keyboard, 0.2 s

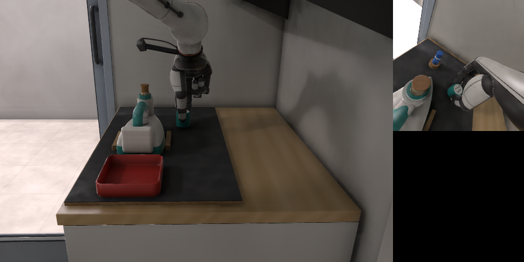R -35 304 933, 0 100 0, 3 0 100, 32, tips 21 39 176, 34 92 178, 9 92 178, -14 61 80, -31 60 72. Base. Camera 1157, 0 36 93, 100 -1 0

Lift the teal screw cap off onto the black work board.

> f2 x15
